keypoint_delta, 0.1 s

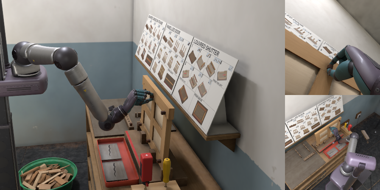R 51 555 1470, 97 1 23, 1 -100 0, 2, tips 15 34 124, 16 57 126, 7 45 63, -10 42 56, -22 42 51. Camera 1653, 1 35 94, 100 -3 0

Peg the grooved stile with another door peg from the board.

R500500500501496500500505500t500503499i500497499m500500500r500501500l500500500
